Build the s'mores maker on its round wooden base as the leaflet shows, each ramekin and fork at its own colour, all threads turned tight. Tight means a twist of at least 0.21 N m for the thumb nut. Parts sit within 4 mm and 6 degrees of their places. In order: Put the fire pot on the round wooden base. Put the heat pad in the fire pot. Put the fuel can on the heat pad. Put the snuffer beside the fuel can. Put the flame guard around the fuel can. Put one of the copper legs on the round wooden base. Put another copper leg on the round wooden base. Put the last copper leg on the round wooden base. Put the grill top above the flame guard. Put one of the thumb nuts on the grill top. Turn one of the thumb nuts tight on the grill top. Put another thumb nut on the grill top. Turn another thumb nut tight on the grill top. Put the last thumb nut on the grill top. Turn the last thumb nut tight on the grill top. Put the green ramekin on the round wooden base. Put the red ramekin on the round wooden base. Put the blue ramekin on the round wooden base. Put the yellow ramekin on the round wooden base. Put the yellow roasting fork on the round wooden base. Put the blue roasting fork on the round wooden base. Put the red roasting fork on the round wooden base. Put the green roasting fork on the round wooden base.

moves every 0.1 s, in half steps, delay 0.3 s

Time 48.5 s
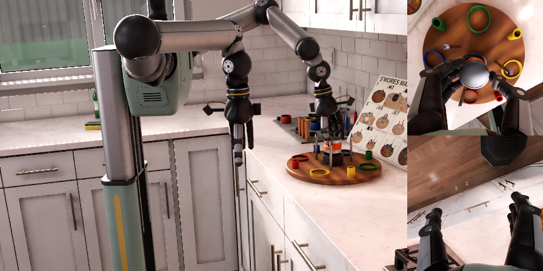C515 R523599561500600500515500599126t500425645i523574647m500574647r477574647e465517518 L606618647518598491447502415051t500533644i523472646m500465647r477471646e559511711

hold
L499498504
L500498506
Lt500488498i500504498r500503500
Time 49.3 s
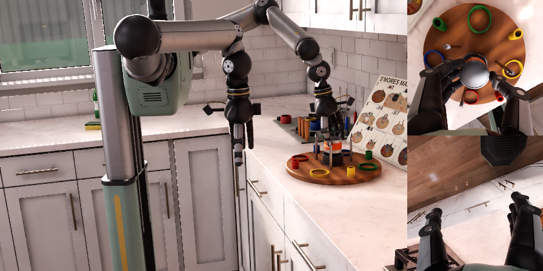C515 R523599562500600500515500599126t500425645i523574647m500574647r477574647e465517518 L606618648518598491447502415051t500534645i523473646m500465647r477471646e560511712

L497510505e507522504
L497514505e508524502
L497516503
L497518503
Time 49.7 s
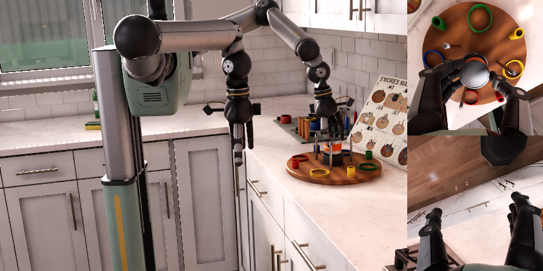C515 R523599562500600500515500599126t500425645i523574647m500574647r477574647e465517518 L606619648518598491447502415051t500534645i523473645m500465647r477472646e560512712

L497520503
L499516502
L498508501
hold
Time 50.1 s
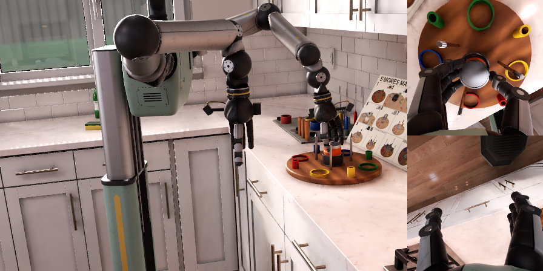C515 R523599562500600500515500599126t500425645i523574647m500574647r477574647e465517518 L606623648518598491447502415051t500534645i523473645m500465647r477472646e561516713

hold
hold
hold
hold
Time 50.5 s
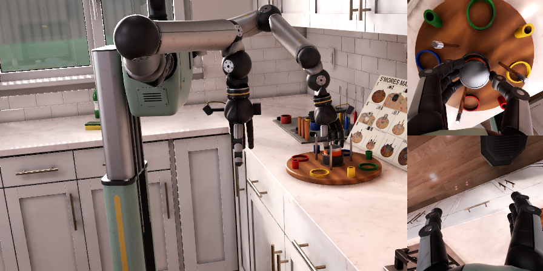C515 R523599562500600500515500599126t500425645i523574647m500574647r477574647e465517518 L606625648518598491447502415051t500534645i523473645m500465647r477472646e562517712

L499500504
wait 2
L497500503t500491499i500502500m500510499r500502500
Lt500497500i500501500m500503500r500501500
Lt500501500i500499500m500499500r500499500
hold
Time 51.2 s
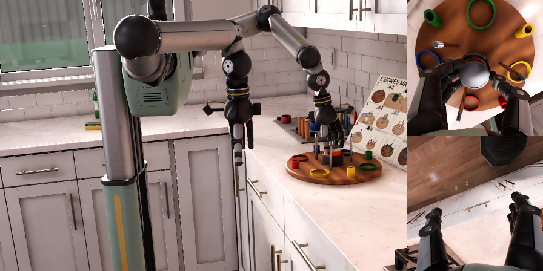C515 R523599562500600500515500599126t500425645i523574647m500574647r477574647e465517518 L606625648518598491447502415051t500534645i523473645m500465647r477472646e562518712

Lt500501500i500499500m500499500r500499500
Li500499500m500499500r500498500
Lt500503500i500497500m500497500r500497500
Lt500507500i500491501m500494500r500491500
Lt500508500i500489501m500494500r500490500
Lt500505500m500497500
hold
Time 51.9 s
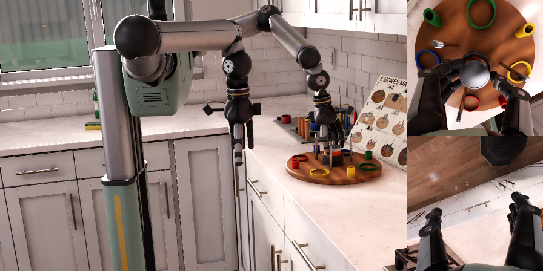C515 R523599562500600500515500599126t500425645i523574647m500574647r477574647e465517518 L606625648518598491447502415057t500537645i523470645m500462647r477469646e562518713

Lm500501499
hold
Li500499500m500501500
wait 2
L499482502
L499466502
L497460503
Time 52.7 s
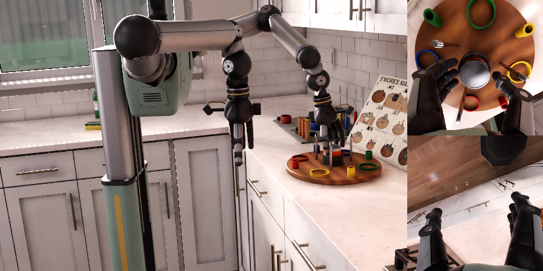C515 R523599562500600500515500599126t500425645i523574647m500574647r477574647e465517518 L606625648518598491447502415066t500542645i523460646m500459647r477460646e562518713

L497466503
L497480503
hold
L499498502
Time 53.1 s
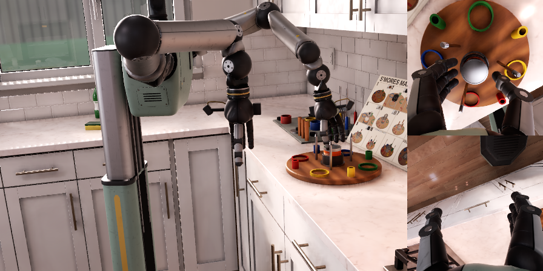C515 R523599562500600500515500599126t500425645i523574647m500574647r477574647e465517518 L606620648518598491447502415066t500542645i523460646m500459647r477460646e561514714

hold
L498498506t500498500i500502500m500502500r500502500
L502498532502496501500t500495500i500505500m500505500r500505500
L509498562501488502500t500491500i500509500m500508500r500509500
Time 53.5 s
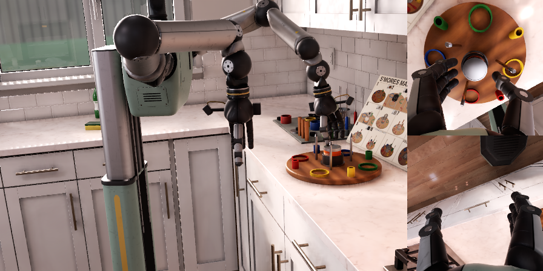C515 R523599562500600500515500599126t500425645i523574647m500574647r477574647e465517518 L606617648518598491447502415066t500543645i523460646m500459647r477460646e560513714

L517500587501482504500t500489500i500511500m500511500r500511500
L519502602501480504500t500488500i500512500m500512500r500512500e501512568
L520504615501478504500t500495500i500503500m500503500r500502500e500524579
L520508621501474504500t500492498i500504499m500504499r500504499e494520577
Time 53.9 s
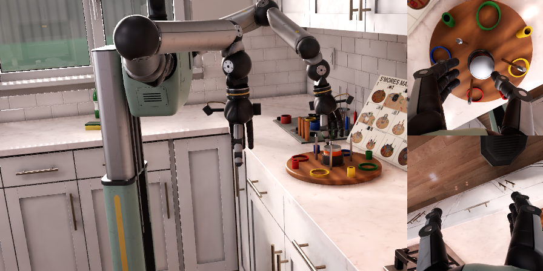C515 R523599561500600500515499599126t500425645i523574647m500574647r477574647e465517518 L607617655518598493451502413058t500539645i523464646m500463647r477464646e560512718

L522508621501472504500t500498499i500501500r500501500e490518570
L522508623501472504500t500496500i500504500m500505500r500504500e490528570
L519510625500472506500t500497501i500504501r500504501
L517512624500472506500t500493499i500503500m500503500r500503500
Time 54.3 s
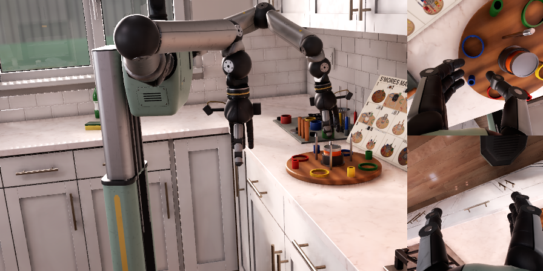C515 R523599562500600500515500599126t500425645i523574647m500574647r477574647e465517518 L612619679515599496467501406040t500529645i523472646m500472647r477472646e560515735

L517512624501472504500t500482494i500508498m500509498r500509498e486534554
L515512626501470504500t500499500i500501500m500501500r500501500
L508514626500470506500t500504502
L504514627500468506500t500508503i500497501
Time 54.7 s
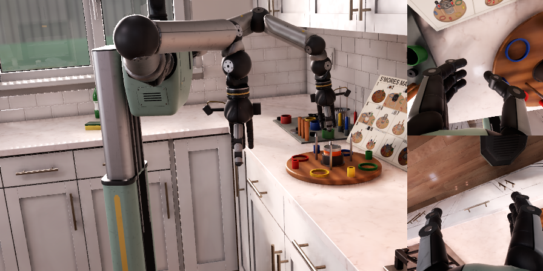C515 R523599562500600500515500599126t500425645i523574647m500574647r477574647e465517518 L617621706511599499487500401031t500525645i523476647m500476647r477476647e556520751

L497516623501468504500
L487514623499468504500
L473514619499468504500
L459516609499466504500
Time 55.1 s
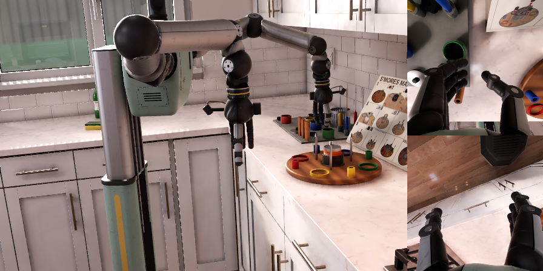C515 R523598562500600500515500599126t500425645i523574647m500574647r477574647e465517518 L619624734507600501511500401027t500522645i523478646m500478646r477478646e552526762

L442516596499464504500
L433514575499466504500
L433510553499470504500
L441506534499476502500
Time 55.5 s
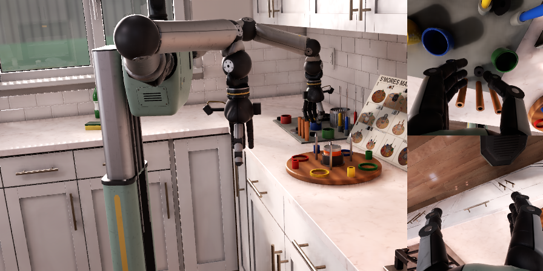C515 R523598562500600500515500599126t500425645i523574647m500574647r477574647e465517518 L614628760503600501536500407029t500524645i523477646m500477646r477478646e544529774

L464502518500486500500
L486500505
hold
L499500498499500502500
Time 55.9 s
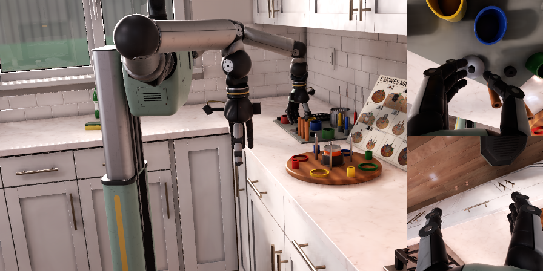C515 R523598562500600500515500599126t500425645i523574647m500574647r477574647e465517518 L600631773500600500556500417029t500524645i523477646m500477646r477477646e533532786

hold
hold
hold
hold
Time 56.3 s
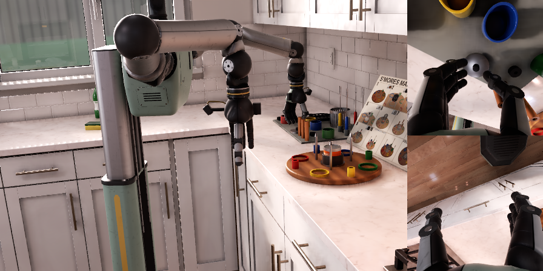C515 R523599562500600500515500599126t500425645i523574647m500574647r477574647e465517518 L599632773500600500558500418029t500524645i523477646m500477646r477477646e532532787

hold
L499496498
hold
hold
hold
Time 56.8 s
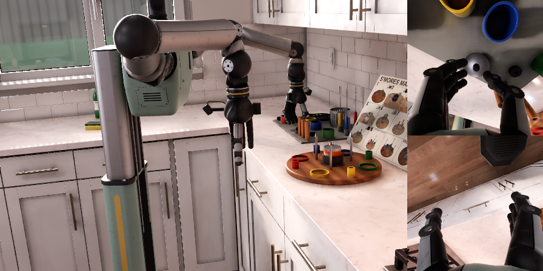C515 R523598562500600500515500599126t500425645i523574647m500574647r477574647e465517518 L599632773500600500558500418029t500524645i523477646m500477646r477477646e532532786

L498512499
L499526498
L499530498
L499526498
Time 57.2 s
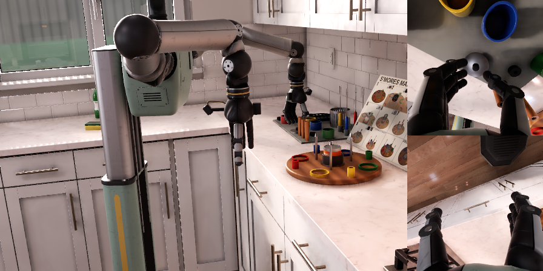C515 R523598562500600500515500599126t500425645i523574647m500574647r477574647e465517518 L599632773500600500558500418029t500524645i523477646m500477646r477477646e532532786

L498514499
hold
L496502501
Lt500501500
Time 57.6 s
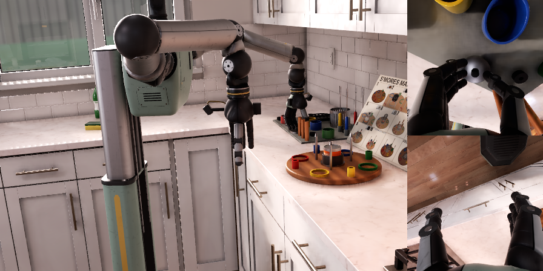C515 R523598562500600500515500599126t500425645i523574647m500574647r477574647e465517518 L599638773500600500558500418029t500524645i523477646m500477646r477477646e533535785

Lt500499500i500501500m500501500r500501500
Lt500495500i500505500m500505500r500505500
hold
Li500505500m500505500r500505500
Lt500495500i500505500m500505500r500505500
Lt500495500i500505500m500505500r500505500
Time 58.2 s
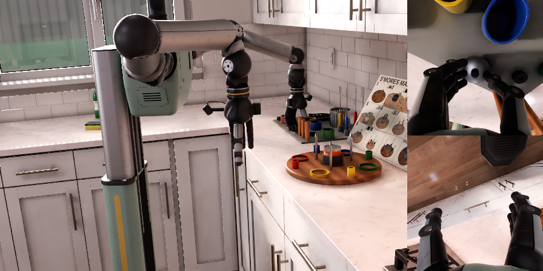C515 R523598562500600500515500599126t500425645i523574647m500574647r477574647e465517518 L599638773500600500558500418027t500524645i523478646m500478646r477479646e533535786

Lt500495500i500505500m500505500r500505500
Lt500495500i500505500m500501500r500505500
Lt500495500i500505500m500499500r500505500
Lt500498500i500505500r500505500
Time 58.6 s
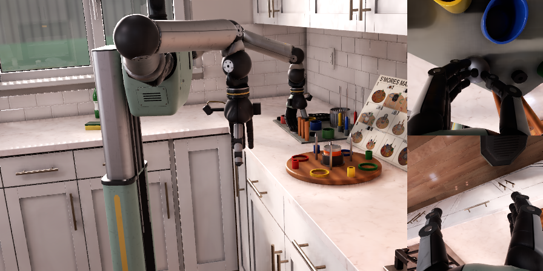C515 R523598562500600500515500599126t500425645i523574647m500574647r477574647e465517518 L599638772500600500558500418017t500519645i523484646m500484647r477485647e533535786

Lt500501500i500505500r500505500
Lt500501500i500505500r500505500
Lt500499500i500500499m500501500r500500499
Lt500495498i500500499m500503499r500500499
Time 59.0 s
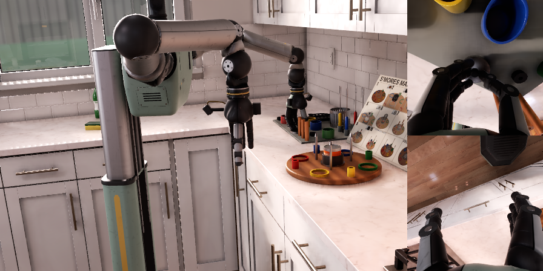C515 R523598562500600500515500599126t500425645i523574647m500574647r477574647e465517518 L599638772500600500558500418013t500515645i523490647m500484647r477490647e533535786

Lt500492497i500501499m500504499r500501499
Lt500492497r500502499
Lm500504499
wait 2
L492468506500504500500t500494498
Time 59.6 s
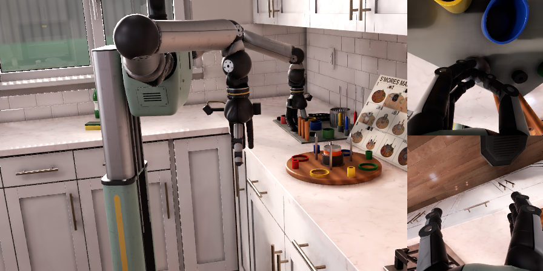C515 R523598562500600500515500599126t500425645i523574647m500574647r477574647e465517518 L599638772500600500558500418011t500514644i523494645m500485646r477495645e533535786

L487434509500508500500
L488406497499512498500i500501500m500506498
L486394482498516499500
L491402454499520502500
L500416428501522502500e518456478
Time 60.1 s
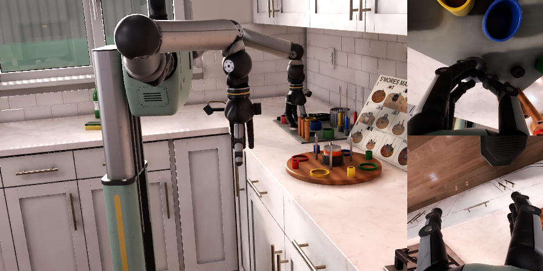C515 R523598562500600500515500599126t500425645i523574647m500574647r477574647e465517518 L598631774500600500555500417011t500512644i523494645m500483647r477495645e531533787

L507440401502522501500e535450462
L512462383500522500500e544450450
L512480375499524502500e553460439
L512490373499526502500e559474433
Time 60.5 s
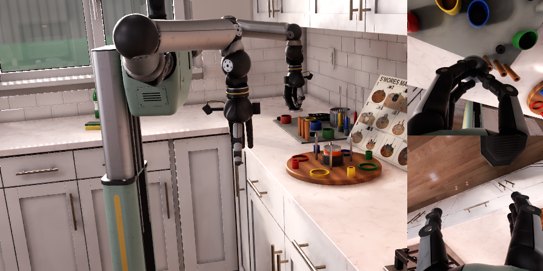C515 R523598562500600500515500599126t500425645i523574647m500574647r477574647e465517518 L597611765500600500543499410011t500512644i523495645m500483647r477495645e529525787

L514500375498526499500e557484430
L514506375498526499500
L516508376498528499500
L515510378500528500500t500496499m500508497r500501500
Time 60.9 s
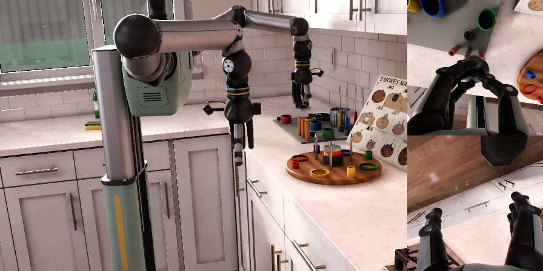C515 R523598562500600500515500599126t500425645i523574647m500574647r477574647e465517518 L600605738500600500526500403011t500512644i523495645m500483647r477495645e539516775

L515510378501528498500
L513512379499528498500
L511512377498528499500
L511512379498528499500
